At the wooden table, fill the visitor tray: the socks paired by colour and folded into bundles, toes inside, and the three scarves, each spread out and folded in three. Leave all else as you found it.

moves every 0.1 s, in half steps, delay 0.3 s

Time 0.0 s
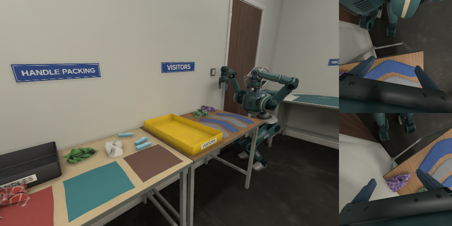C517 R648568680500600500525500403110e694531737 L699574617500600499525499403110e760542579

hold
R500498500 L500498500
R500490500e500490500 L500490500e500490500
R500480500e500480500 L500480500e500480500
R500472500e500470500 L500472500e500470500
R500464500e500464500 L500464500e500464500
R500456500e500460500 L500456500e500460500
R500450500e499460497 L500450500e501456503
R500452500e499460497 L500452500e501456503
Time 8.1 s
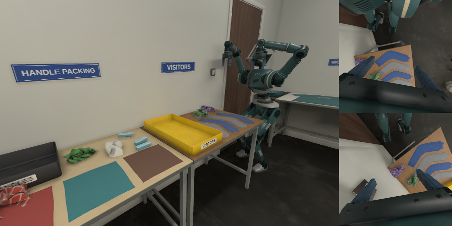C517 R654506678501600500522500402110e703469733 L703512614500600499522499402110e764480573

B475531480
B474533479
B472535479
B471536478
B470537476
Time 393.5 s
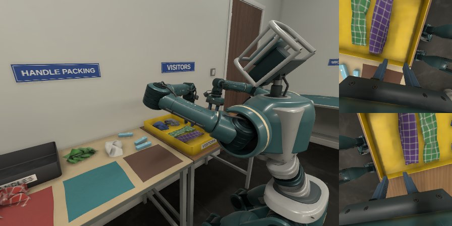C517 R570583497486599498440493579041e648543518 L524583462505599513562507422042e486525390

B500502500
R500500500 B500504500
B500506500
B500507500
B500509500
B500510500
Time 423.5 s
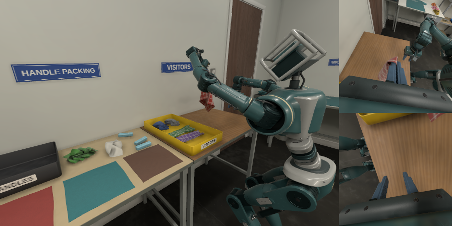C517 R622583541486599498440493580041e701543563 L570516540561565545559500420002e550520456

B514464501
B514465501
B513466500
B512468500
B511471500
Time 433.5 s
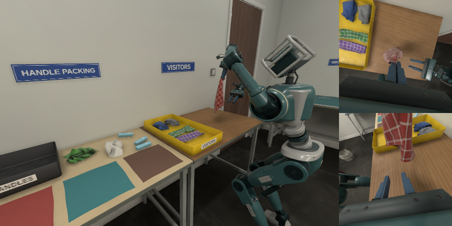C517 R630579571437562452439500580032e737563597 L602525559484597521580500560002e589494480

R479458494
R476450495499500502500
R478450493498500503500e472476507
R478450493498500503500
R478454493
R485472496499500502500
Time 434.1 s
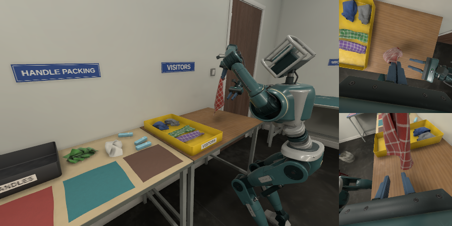C517 R626569570436560452439500580032e732559598 L602525559484597521580500560002e589495480

R496492499
hold
hold
hold
R500500500
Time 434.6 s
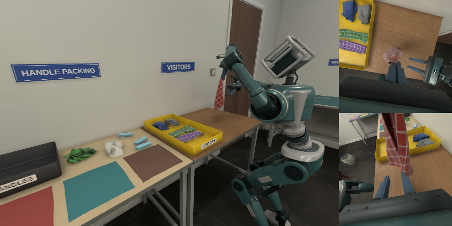C517 R623563569436559451439500580032e728556599 L602525559484597521580500560002e589495480

R498492499498500503497
R496472495494500508500
R493458492493500510500
R492454491492500511500
R492456491490500513500
R493456492490500513500
R495464494493500510497
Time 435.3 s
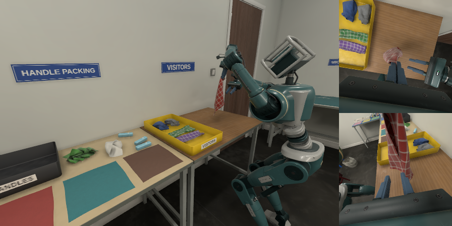C517 R621555568432552448440500580029e727556599 L602525559484597521580500560002e589495480

R496480495
R498494499499500502500
R500500500
hold
hold
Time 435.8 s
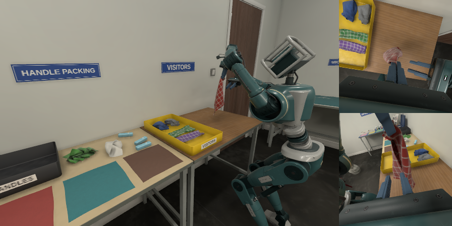C517 R620548566428544446440500580026e726556599 L602525559484597521580500560002e589495480

hold
R491484496490500513500
R482468491482500524500
R477466490481500526500
R477470488483500522500
R475478486488500516500
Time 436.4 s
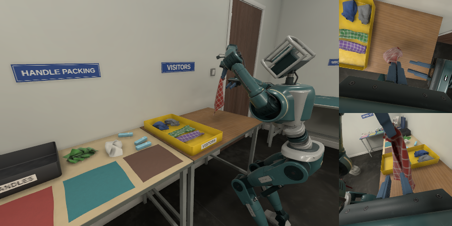C517 R619545565426537444440500580026e726559599 L602525559484597521580500560002e589495480

R476486485492500511500
R476494482
R474498481
R473500480
R473500480
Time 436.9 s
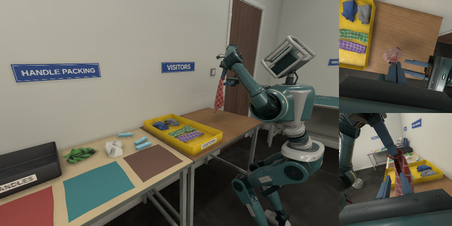C517 R612539562422518440440500580026e721563599 L602525559484597521580500560002e589495480

R471500478e477486500
R473502480
R484502488
hold
hold
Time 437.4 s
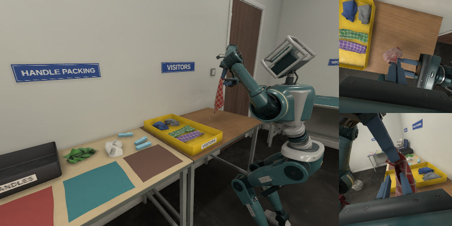C517 R604539556422517440439500580026e714561599 L602525559484597521580500560002e589494480

R500500500
hold
hold
hold
hold
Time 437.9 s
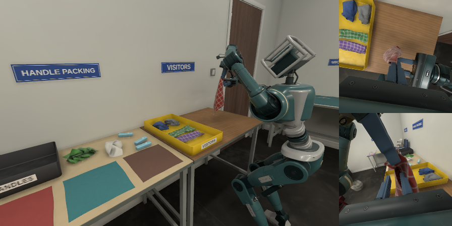C517 R603539555422517441440500580026e713561599 L602525559484597521580500560002e589495480

hold
hold
hold
hold
hold
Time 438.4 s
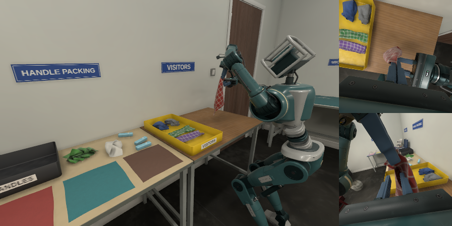C517 R603539555422517441440500580026e713561599 L602525559484597521580500560002e589495480

hold
R500502500500500500496
R502512501
R502526504501500498500
R504534505502500497500
R505534504504500495497
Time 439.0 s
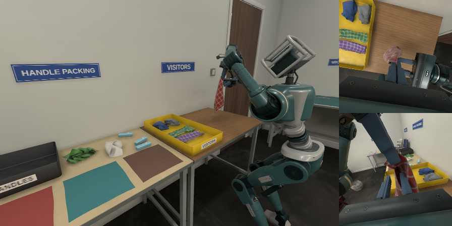C517 R603540555422517440440500580022e714561598 L602525559484597521580500560002e589495480

R506534505506500492500
R505536506507500490500
R505536506508500489500
R506536505508500489500
R508532506510500490500
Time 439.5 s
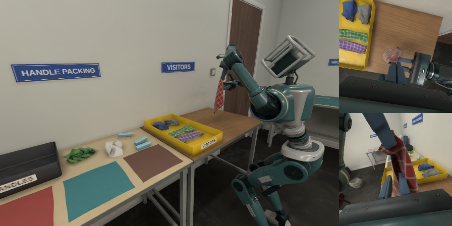C517 R604549556422523441440500580019e716563598 L602525559484597521580500560002e589495480

R508530506507500490500
R506528505506500492500
R506528505506500492500
R506526505506500492500
R506522505505500494500
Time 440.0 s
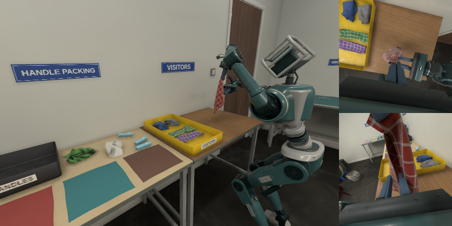C517 R606558558425535443440500580019e718562599 L602525559484597521580500560002e589495480

R503512502
R502504501
hold
hold
R508510506504500495500
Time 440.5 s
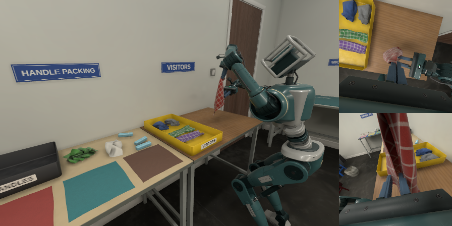C517 R608563559427541445440500580019e719562599 L602525559484597521580500560002e589495480

R516520515506500492497
R516518515506500492500
R511512508504500495500
R505506504
R502502501501500498500
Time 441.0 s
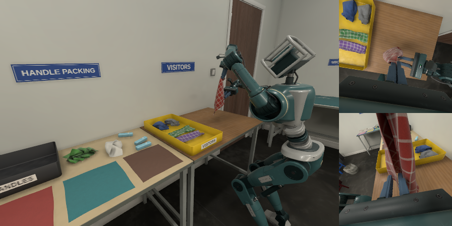C517 R611567561429546447440500580016e721562599 L602525559484597521580500560002e589495480

R500500500
R498500499500500500485
hold
hold
hold
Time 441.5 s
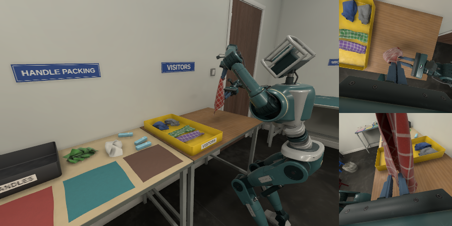C517 R611567561430547447440500580010e721562599 L602525559484597521580500560002e589495480

hold
hold
hold
hold
hold
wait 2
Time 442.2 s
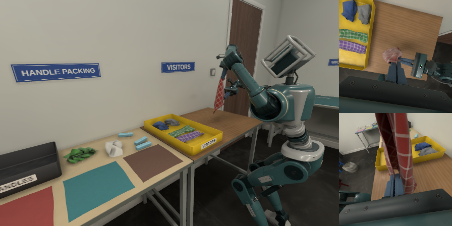C517 R611567561430547447440500580002e721562599 L602525559484597521580500560002e589495480

hold
hold
R508500503 L500502497497484498500
R515500504501500498500 L499504494495472496500
R519498504 L500506493495468496500
R519498504501500498500 L499506492495468496500
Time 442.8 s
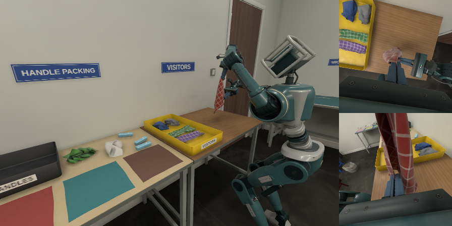C517 R611567562430547447440500580002e722562599 L602526558484597519577500564002e590494480

R518498503502500497500 L500506493495468496500
R518498506502500497500 L500506493496468495500e513492502
R519496504502500497500 L500506490496468495500
R520494503504500495500 L500506490496468495500
R519494504504500495500 L500508490498468496500
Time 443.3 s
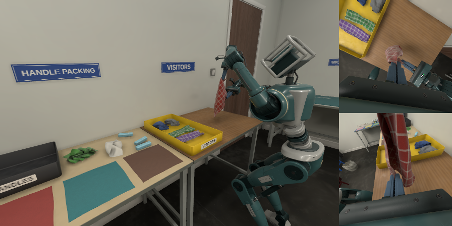C517 R617567563431550448440500580002e726561599 L602527556484598509552500585002e593493482

R519496504502500497500 L502508491498468496500
R522496504504498495500 L500510490498468493500
R524494505505500494500 L500510490499468494500
R522490504505500494500 L500510487499466494500
R524488505505500494500 L500510487499466494500
